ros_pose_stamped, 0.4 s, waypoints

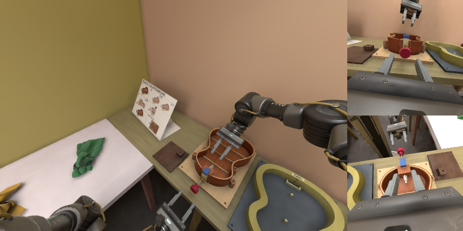R 525 -133 1017, -53 49 -70, 57 81 14, 34. L 350 -8 917, 82 -57 0, -57 -82 -11, 56. Base. Camera 135 13 1539, 77 12 -63, 15 -99 0
right_pose: {position: {x: 0.5255, y: -0.1333, z: 1.0169}, orientation: {x: -0.250, y: -0.887, z: -0.177, w: 0.347}}
right_gripper: {position: 0.0340}
left_pose: {position: {x: 0.3503, y: -0.0083, z: 0.9168}, orientation: {x: 0.663, y: -0.249, z: 0.684, w: 0.175}}
left_gripper: {position: 0.0560}
base: {forward: 0.0000, left: 0.0000, turn_left: 0.000}

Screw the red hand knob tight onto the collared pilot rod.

finished: true
